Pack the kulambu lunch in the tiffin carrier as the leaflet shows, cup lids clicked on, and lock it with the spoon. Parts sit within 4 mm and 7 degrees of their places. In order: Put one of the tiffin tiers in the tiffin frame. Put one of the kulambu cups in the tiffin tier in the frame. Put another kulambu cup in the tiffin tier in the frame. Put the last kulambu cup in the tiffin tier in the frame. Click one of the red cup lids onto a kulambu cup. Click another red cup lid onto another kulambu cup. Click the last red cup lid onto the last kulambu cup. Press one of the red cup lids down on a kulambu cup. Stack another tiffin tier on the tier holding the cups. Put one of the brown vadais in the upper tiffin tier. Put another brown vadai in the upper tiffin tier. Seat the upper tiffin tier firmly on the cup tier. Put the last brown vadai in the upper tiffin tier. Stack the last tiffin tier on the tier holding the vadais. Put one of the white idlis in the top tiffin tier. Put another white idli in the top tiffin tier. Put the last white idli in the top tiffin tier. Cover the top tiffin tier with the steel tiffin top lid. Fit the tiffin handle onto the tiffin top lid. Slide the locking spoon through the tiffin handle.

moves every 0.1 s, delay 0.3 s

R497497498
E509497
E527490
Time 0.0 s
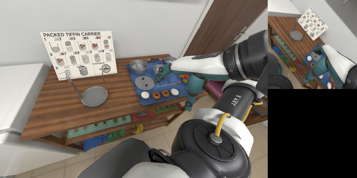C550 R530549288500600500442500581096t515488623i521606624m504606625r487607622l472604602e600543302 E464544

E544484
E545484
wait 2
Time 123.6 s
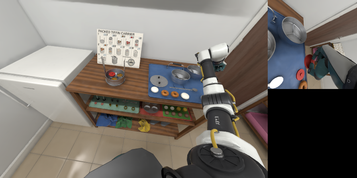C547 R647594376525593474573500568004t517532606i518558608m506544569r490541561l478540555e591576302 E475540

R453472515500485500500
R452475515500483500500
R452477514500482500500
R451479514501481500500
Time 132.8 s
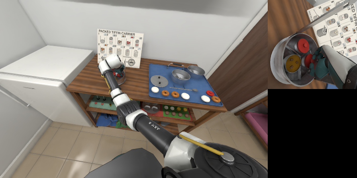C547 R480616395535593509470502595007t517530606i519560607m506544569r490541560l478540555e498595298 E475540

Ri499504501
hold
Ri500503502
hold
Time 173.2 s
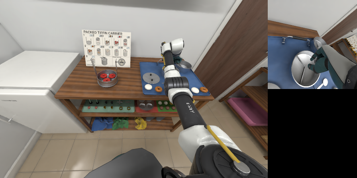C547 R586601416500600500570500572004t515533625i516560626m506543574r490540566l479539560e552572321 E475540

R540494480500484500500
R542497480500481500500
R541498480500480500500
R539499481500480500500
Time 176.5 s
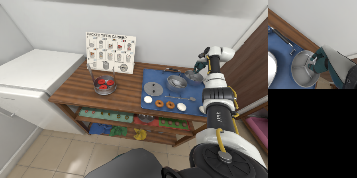C547 R630601396500600500513500599004t515533625i516560626m506543574r490540566l479539560e591570303 E475540

hold
hold
hold
hold
hold
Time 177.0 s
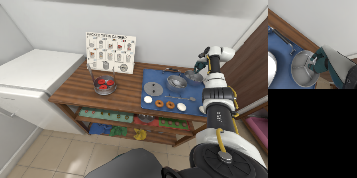C547 R631601396500600500513500599004t515533625i516560626m506543574r490540566l479539560e591570304 E475540

hold
R498498496
R497498495
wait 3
R499489497500495500500
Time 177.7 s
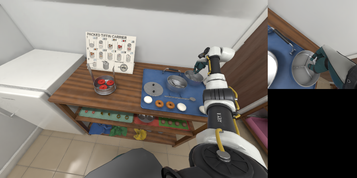C547 R630601396500600500513500599004t515533625i516560626m506543574r490540566l479539560e591571303 E475540

R499482495500490500500
R498480491501486500500
R498485487500484500500
R499492484500484500500
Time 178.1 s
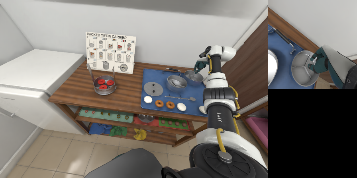C547 R630599396500600500509500600004t515533625i516560626m506543574r490540566l479539560e591570303 E475540

R498500483500484500500
R499507481500484500500
R498509482500484500500
R498511484500486500500
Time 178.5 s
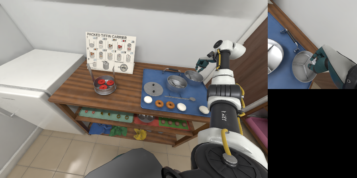C547 R630594393500600500489500599004t515533625i516560626m506543574r490540566l479539560e593565303 E475540

R498510486501489501500
R498506490500494501500
R499501494500498500500
R497499497
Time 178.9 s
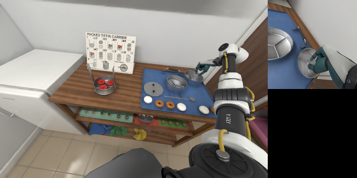C547 R630600386500600500465500594004t515533625i516560626m506543574r490540566l479539560e598566298 E475540

hold
B501499500
B507496501
B516490501
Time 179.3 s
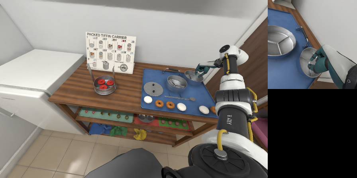C547 R630601385500600500462500592004t515533625i516560626m506543574r490540566l479539560e599566297 E475540

B521487501
R498502502 B518488501
hold
hold
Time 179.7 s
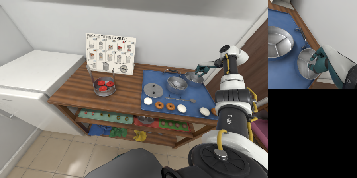C547 R630600385500600501462499592004t515533625i516560626m506543574r490540566l479539560e599566297 E475540

hold
hold
hold
hold
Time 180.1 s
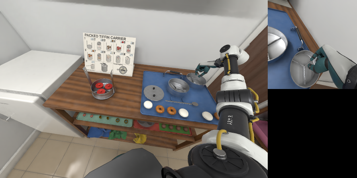C547 R630601384500600500462500592004t515533625i516560626m506543574r490540566l479539560e599566295 E475540

hold
hold
hold
hold
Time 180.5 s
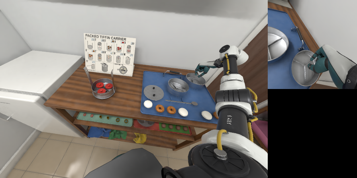C547 R630601385500600500462500592004t515533625i516560626m506543574r490540566l479539560e599566296 E475540

hold
hold
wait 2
R498508497
R498518497
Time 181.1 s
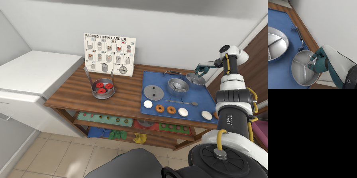C547 R630601385500600500462500592004t515533625i516560626m506543574r490540566l479539560e599566297 E475540

R498524497
R498523497
R498521497
R498518497
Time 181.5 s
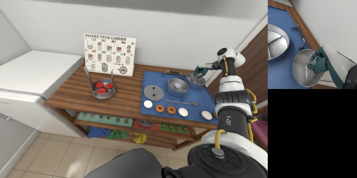C547 R630605385500600500462500592004t515533625i516560626m506543574r490540566l479539560e599567296 E475540

R498515497
R498512497
R498509497
R498505496
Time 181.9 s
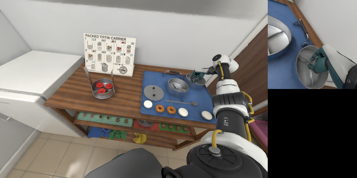C547 R630616385500600500462500592004t515533625i516560626m506543574r490540566l479539560e599570296 E475540

R498501496
hold
R499499497
hold
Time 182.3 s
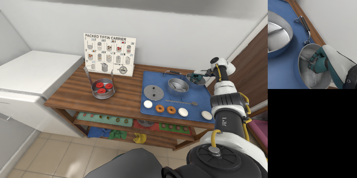C547 R630620385500600500462500592004t515533625i516560626m506543574r490540566l479539560e598572296 E475540

hold
Rt500506500i500495500
hold
Rt500507500i501494500
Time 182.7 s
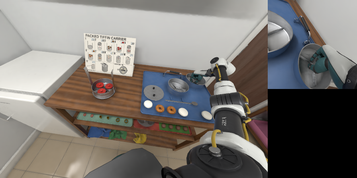C547 R630620385500600500462500592004t515533625i516560626m506543574r490540566l479539560e598572296 E475540

Rt500506499i501493499
Rt500504499i501496499
R498498497t500508497i501493497m500500498r500500498l500500498
R498498497500499500500t501513495i502488495m500500497r500500497l501500497
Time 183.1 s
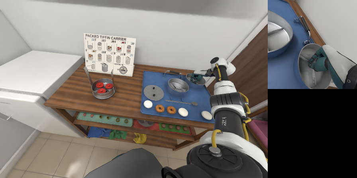C547 R630619385500600500462500592000t515538625i516556626m506543574r490540566l479539560e598572297 E475540

R498498497t501514494i502487494m500500497
Rt501514495i502486495m500500497r500500497l501501497
Rm500500497r500500497
R498498496i502487495m500500497l501500498
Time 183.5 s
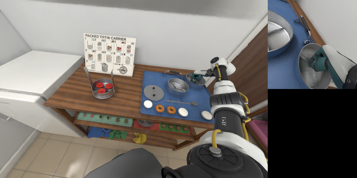C547 R630620385500600500461500592000t515540624i516554625m506544572r490540564l479539558e597571297 E475540

Rm500500497r500500497l500500498
hold
R498499497m500500497r500501497l500500498
hold
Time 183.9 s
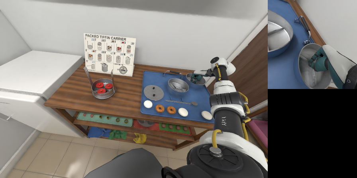C547 R630620385500600500461500592000t515540624i516553625m507544569r490540561l479540555e597571297 E475540

Rm500500497r500501498l500501498
hold
hold
R498487497m500501498r499501499l500501499
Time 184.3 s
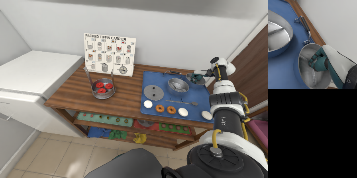C547 R630620385500600500461500592000t515540624i516553625m507544565r490541558l479540553e597571297 E475540

R498474497
R497458497
R495449497t502514495r500502499
R492443498
R488443498
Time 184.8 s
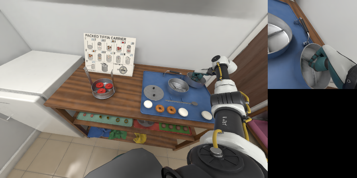C547 R630615385500600500461500592000t515540624i516553625m507545563r490542556l478541551e598570296 E475540

R480445500500499500500
R473451500
R461463500
R451477499500499500500
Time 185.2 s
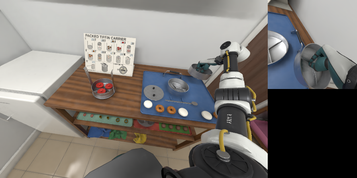C547 R628597386500600500461500592000t515540624i516553625m507545562r490543556l478542551e598564298 E475540

R446492497
R444502495500499500500
R444510492
R444514491500499501500
